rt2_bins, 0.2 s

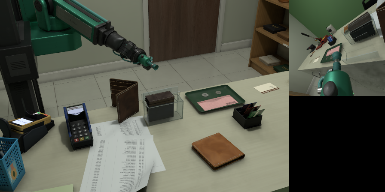R 383 -566 117, 35 -93 -8, -85 -28 -44, 40. Camera -2 -1644 696, 25 81 -53, 95 -31 -3

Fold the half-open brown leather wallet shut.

0 118 126 125 129 105 110 0
